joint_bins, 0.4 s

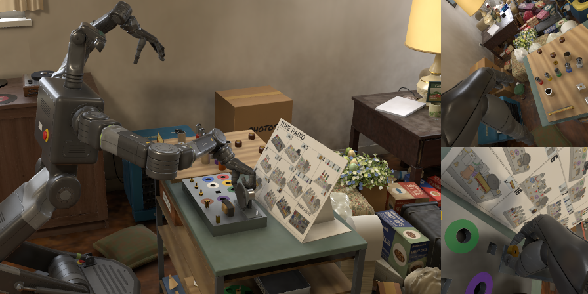R joints 91 72 -89 108 41 -81 56, 513 -466 61, -14 -36 -92, 93 -37 0, 8, tips 17 31 124, 16 63 126, 7 45 69, -10 42 61, -21 40 56. L joints 139 49 -77 111 95 -103 62, 434 192 404, 0 0 -100, -100 0 0, 96, tips 15 12 123, 21 -106 124, 4 -106 125, -13 -107 122, -28 -104 102. Torso joints 161. Base. Camera -415 -1997 1006, 44 81 -39, 88 -47 1

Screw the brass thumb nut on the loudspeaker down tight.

128 128 128 128 128 128 128 47 121 111 131 130 144 131 128 128 128 128 128 128 128 128 128 128 128 128 128 128 128 128 255 128 128 128 128 128 128 128 128 128 128 128 128 128 128 128 128 128 128 128
